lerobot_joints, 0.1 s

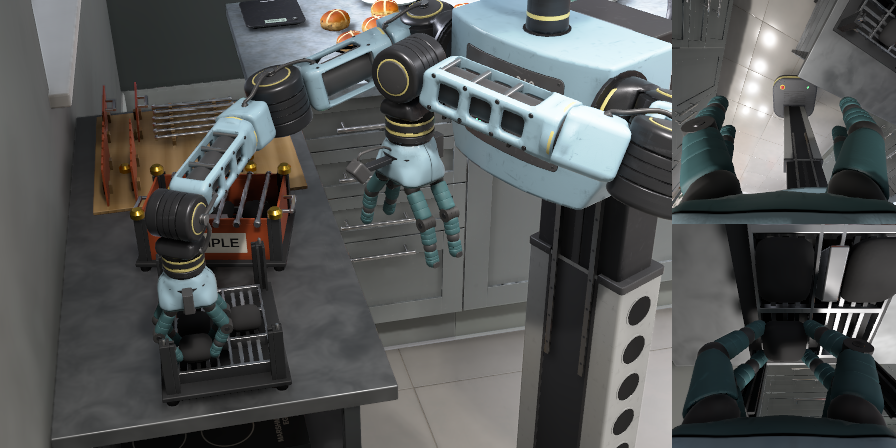R joints 78 16 -86 51 -100 83 60, 601 -138 61, 0 -1 -100, -90 43 0, 36, tips 19 -25 131, 19 27 131, -19 27 131, -19 -26 131. L joints 111 40 -88 111 -69 98 -16, 397 110 296, 0 0 -100, 0 -100 0, 112, tips 19 66 131, 19 -66 131, -19 -66 131, -19 66 131. Torso joints 791. Base. Camera 1084 951 960, -48 -71 -51, -81 58 -4
{"right_j1.pos": 77.8, "right_j2.pos": 16.4, "right_j3.pos": -85.7, "right_j4.pos": 51.2, "right_j5.pos": -100.0, "right_j6.pos": 83.3, "right_j7.pos": 60.1, "right_grip.pos": 32, "right_thumb_x.pos": 18.8, "right_thumb_y.pos": -25.3, "right_thumb_z.pos": 130.7, "right_index_x.pos": 18.6, "right_index_y.pos": 26.9, "right_index_z.pos": 131.0, "right_middle_x.pos": -18.6, "right_middle_y.pos": 26.8, "right_middle_z.pos": 131.0, "right_ring_x.pos": -18.6, "right_ring_y.pos": -25.8, "right_ring_z.pos": 130.5, "left_j1.pos": 111.2, "left_j2.pos": 39.7, "left_j3.pos": -87.9, "left_j4.pos": 111.4, "left_j5.pos": -69.0, "left_j6.pos": 98.3, "left_j7.pos": -16.3, "left_grip.pos": 100, "left_thumb_x.pos": 18.6, "left_thumb_y.pos": 66.1, "left_thumb_z.pos": 131.0, "left_index_x.pos": 18.6, "left_index_y.pos": -66.1, "left_index_z.pos": 131.0, "left_middle_x.pos": -18.6, "left_middle_y.pos": -66.1, "left_middle_z.pos": 131.0, "left_ring_x.pos": -18.6, "left_ring_y.pos": 66.1, "left_ring_z.pos": 131.0, "t1.pos": 791.4, "forward.pos": 0.0, "left.pos": 0.0, "turn_left.pos": 0.0}

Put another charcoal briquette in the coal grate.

{"right_j1.pos": 77.2, "right_j2.pos": 16.1, "right_j3.pos": -85.9, "right_j4.pos": 50.5, "right_j5.pos": -100.2, "right_j6.pos": 82.5, "right_j7.pos": 59.9, "right_grip.pos": 19, "right_thumb_x.pos": 19.0, "right_thumb_y.pos": -10.5, "right_thumb_z.pos": 126.3, "right_index_x.pos": 18.6, "right_index_y.pos": 4.0, "right_index_z.pos": 123.2, "right_middle_x.pos": -18.6, "right_middle_y.pos": 3.9, "right_middle_z.pos": 123.3, "right_ring_x.pos": -18.6, "right_ring_y.pos": -4.1, "right_ring_z.pos": 123.8, "left_j1.pos": 111.2, "left_j2.pos": 39.7, "left_j3.pos": -87.9, "left_j4.pos": 111.4, "left_j5.pos": -69.0, "left_j6.pos": 98.3, "left_j7.pos": -16.3, "left_grip.pos": 100, "left_thumb_x.pos": 18.6, "left_thumb_y.pos": 66.1, "left_thumb_z.pos": 131.0, "left_index_x.pos": 18.6, "left_index_y.pos": -66.1, "left_index_z.pos": 131.0, "left_middle_x.pos": -18.6, "left_middle_y.pos": -66.1, "left_middle_z.pos": 131.0, "left_ring_x.pos": -18.6, "left_ring_y.pos": 66.1, "left_ring_z.pos": 131.0, "t1.pos": 791.4, "forward.pos": 0.0, "left.pos": 0.0, "turn_left.pos": 0.0}
